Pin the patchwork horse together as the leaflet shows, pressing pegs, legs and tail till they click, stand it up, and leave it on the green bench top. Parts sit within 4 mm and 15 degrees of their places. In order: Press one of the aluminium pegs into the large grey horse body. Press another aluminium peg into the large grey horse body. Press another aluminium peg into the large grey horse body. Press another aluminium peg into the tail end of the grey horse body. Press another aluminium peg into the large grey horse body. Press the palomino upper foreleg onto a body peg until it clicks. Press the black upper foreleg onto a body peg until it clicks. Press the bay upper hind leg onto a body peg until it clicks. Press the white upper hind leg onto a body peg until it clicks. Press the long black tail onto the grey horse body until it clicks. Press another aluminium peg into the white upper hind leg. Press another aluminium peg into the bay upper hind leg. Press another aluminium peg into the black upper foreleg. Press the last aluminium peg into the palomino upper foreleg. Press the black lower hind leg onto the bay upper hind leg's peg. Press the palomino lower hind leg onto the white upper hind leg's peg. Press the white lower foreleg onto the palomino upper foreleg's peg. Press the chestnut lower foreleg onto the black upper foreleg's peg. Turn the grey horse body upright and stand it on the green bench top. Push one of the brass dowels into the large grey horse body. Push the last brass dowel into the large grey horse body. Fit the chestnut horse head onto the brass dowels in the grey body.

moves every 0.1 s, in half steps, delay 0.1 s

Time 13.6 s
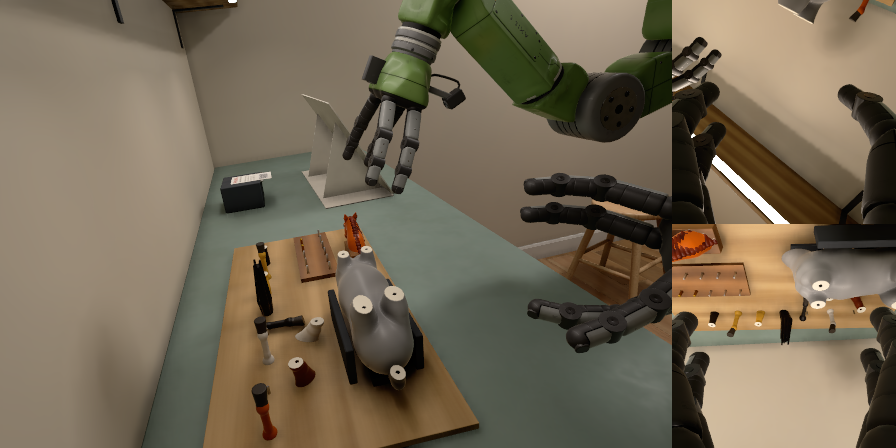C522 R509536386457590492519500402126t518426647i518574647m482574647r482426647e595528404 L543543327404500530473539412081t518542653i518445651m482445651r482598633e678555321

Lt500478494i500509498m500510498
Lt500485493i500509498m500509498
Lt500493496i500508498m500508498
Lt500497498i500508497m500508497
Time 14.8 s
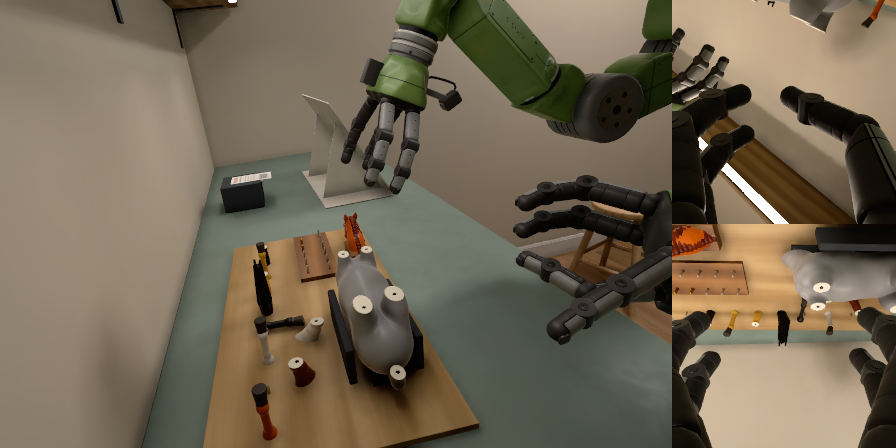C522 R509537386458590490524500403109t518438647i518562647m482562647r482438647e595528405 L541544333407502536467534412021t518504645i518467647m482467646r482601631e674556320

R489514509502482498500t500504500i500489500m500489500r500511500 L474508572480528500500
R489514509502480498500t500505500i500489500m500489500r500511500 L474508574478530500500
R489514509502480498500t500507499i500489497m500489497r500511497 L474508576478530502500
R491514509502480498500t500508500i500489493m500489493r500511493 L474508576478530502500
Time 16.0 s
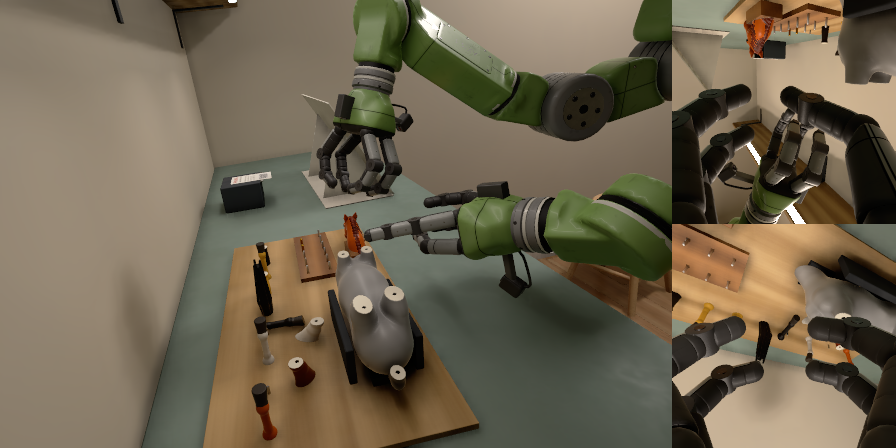C522 R501548391470593479563502422038t518468633i518522631m482522631r482478631e587527408 L524557378437522574424500435021t518504645i518467647m482467646r482601631e638558319

R489514507504480498500t500507499i500496500m500496500r500504500 L493532511
R489514507502480498500t500509500 L498518506
R489514507502482498500t500503499i500496498m500496498r500504498 L500510502
R489514507502482498500t500511495i500483491m500483491r500517491 L500502500
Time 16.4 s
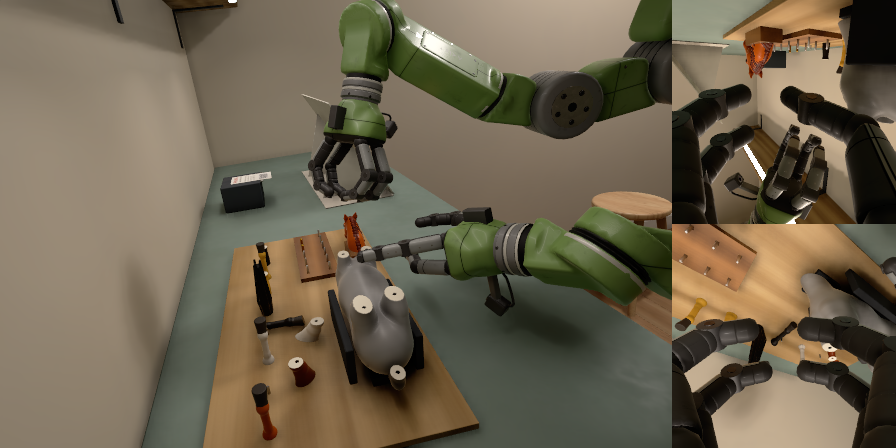C522 R498551393474594476573503432023t518477631i518517631m482517631r482483631e584526409 L521565380437523574424500435021t518504645i518467647m482467646r482601631e636559320

R489514507502480498500t500503500i500500501m500500501r500500501
R489512507502480498500t500504501i500503502m500503502r500497502
R489512507504482498500
R489514507504482498500
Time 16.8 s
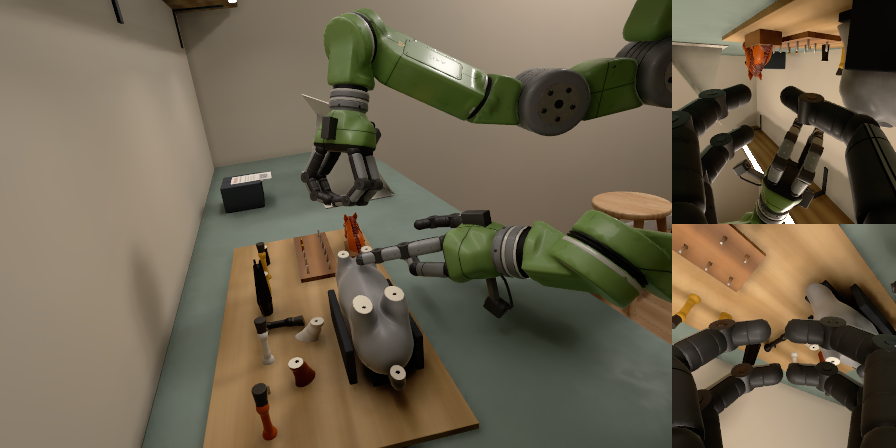C522 R495555395480595474582502443012t518484630i518511629m482511629r482489629e580524411 L521566381437523574424500435021t518504645i518467647m482467646r482601630e636559320

R491514507502480498500
R491514507502480500500
R490514505502482500500
R490514505502482498500
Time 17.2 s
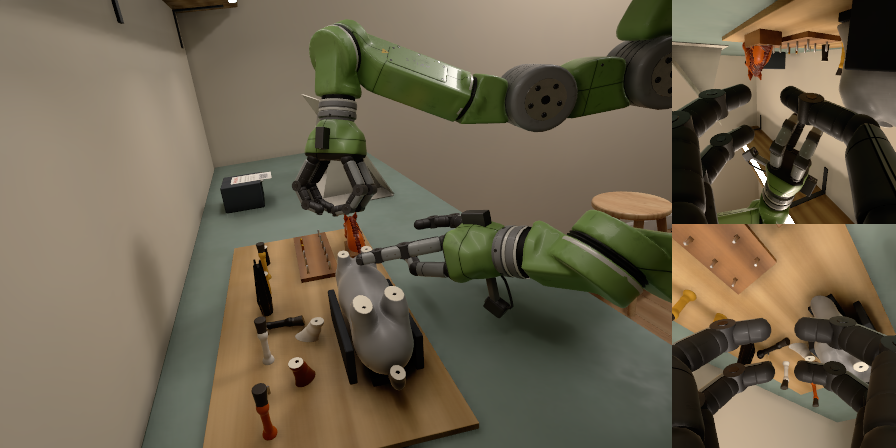C522 R493558396485595474590502456015t518484630i518515630m482515630r482485630e576522411 L521566381437523574424500435021t518504645i518467647m482467646r482601630e636559320

R489514507502480498500
R489514507502480498500
R489514507502480498500
R489512507504482498500
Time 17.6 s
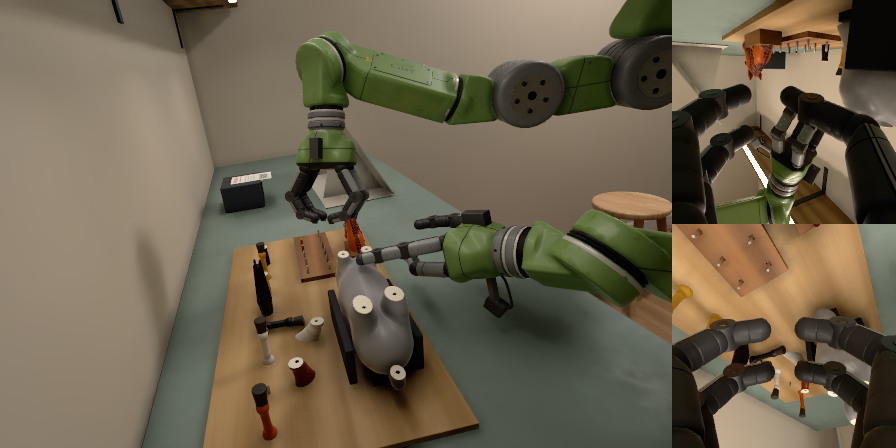C522 R490562398491596473595501470015t518484630i518515630m482515630r482485630e571520412 L521566381437523574424500435021t518504645i518467647m482467646r482601630e636559320

R492512505504482500500
R494508504502486500500
R498506502
R500512500500498500500
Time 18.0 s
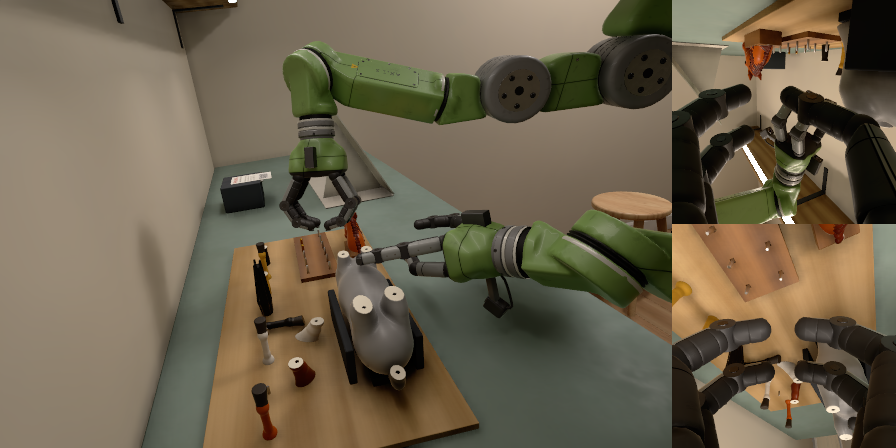C522 R488565399495596474598500482015t518484630i518515630m482515630r482485630e567518413 L521566381437523574424500435021t518504645i518467647m482467646r482601630e636559320

R502524500
R502544498
R502560498
R502558498
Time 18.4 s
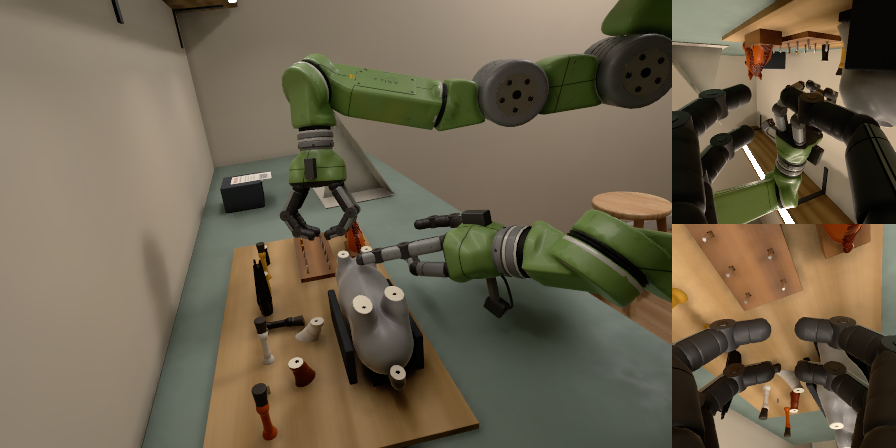C522 R487571399496596474599500483015t518484630i518515630m482515630r482485630e566520413 L521566381437523574424500435021t518504645i518467647m482467646r482602630e636559320

R504546498
R504532500
R504522498
R502512500
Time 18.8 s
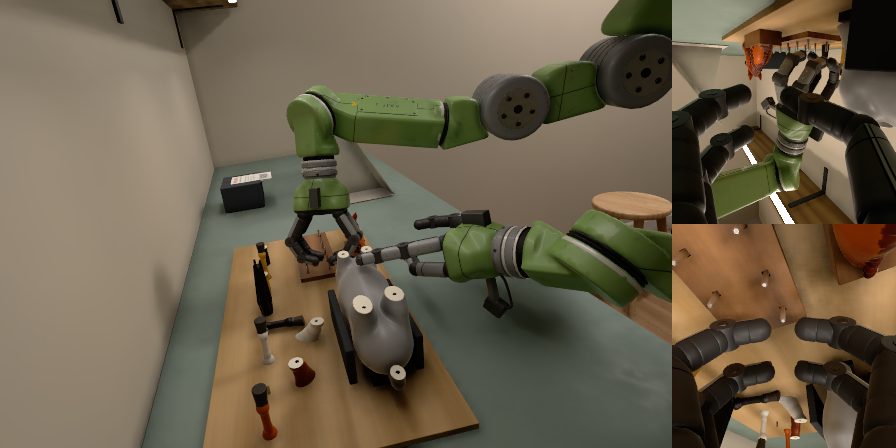C522 R487582399496596474599499483015t518484630i518515630m482515630r482485630e567525413 L521566381437523574424500435021t518504645i518467647m482467646r482602630e636559320

R502506498
hold
R502498498
hold
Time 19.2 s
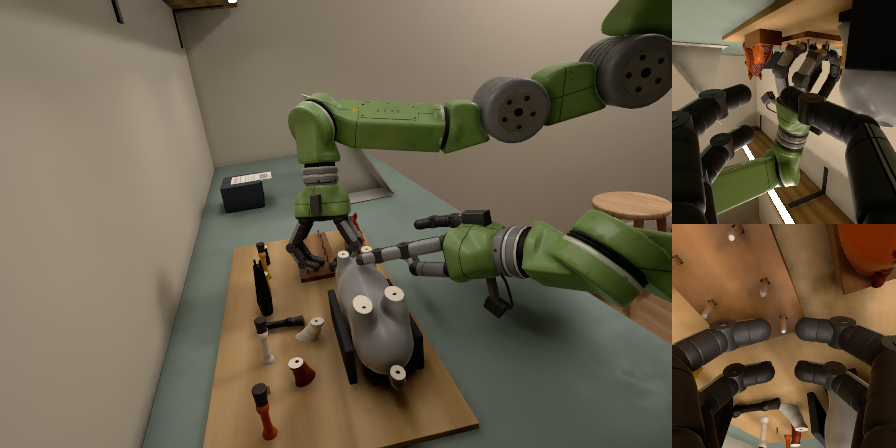C522 R487584399496596474599500483015t518484630i518515630m482515630r482485630e567526413 L521566381437523574424500435021t518504645i518467647m482467646r482602630e636559320

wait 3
L502498498
hold
hold
Rt500505500i500495500m500495500r500505500 L502498498
R504498498
Rt500505500
R502498498t500504500i500495500m500495500r500505500
Rt500503500i500495500m500495500r500505500
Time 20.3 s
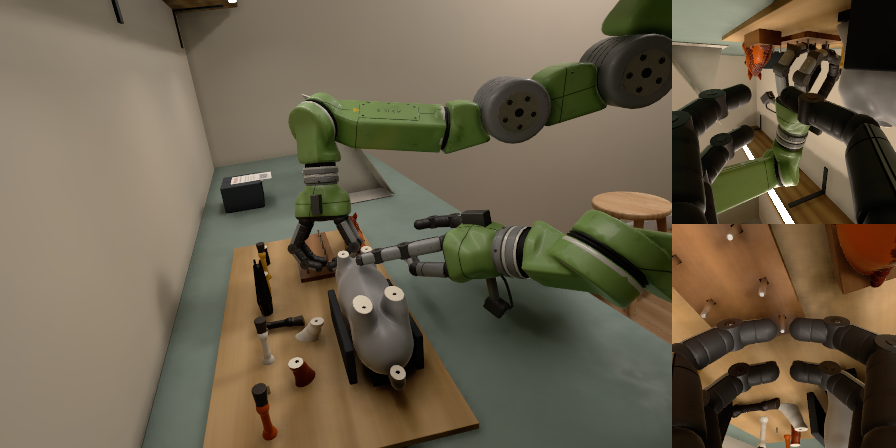C522 R488584399496596474599500483006t518489630i518511630m482511630r482489630e568526413 L521566380437523574424500435021t518504645i518467647m482467646r482602630e636559320

Rt500503500i500495500m500495500r500505500
Rt500499500i500499500m500498500r500502500
Rt500502498i500495497m500496497r500504497
Rt500506495i500490493m500491493r500509493
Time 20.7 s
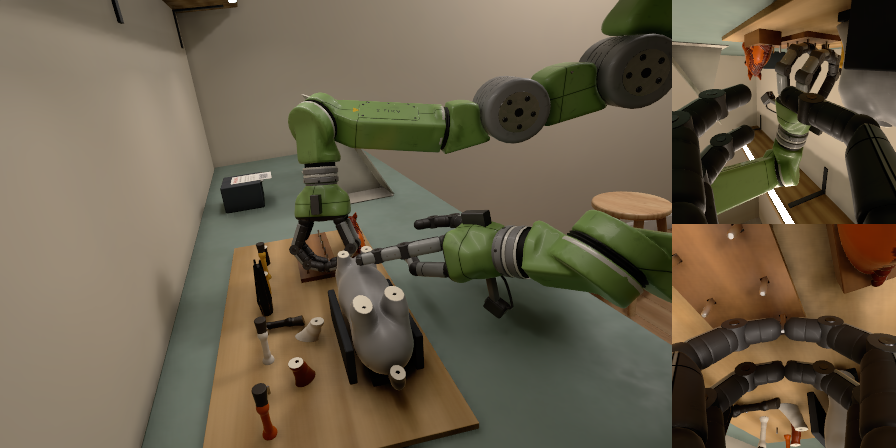C522 R487584399496596474599500483001t518491631i518508631m482507631r482493631e567526413 L521565380437523574424500435021t518504645i518467647m482467646r482602630e636558320

Rt500509494i500487491m500487491r500513491
Rm500489492r500511492
Rt500508495i500487492m500488492r500512492
R502492498m500488493r500512493
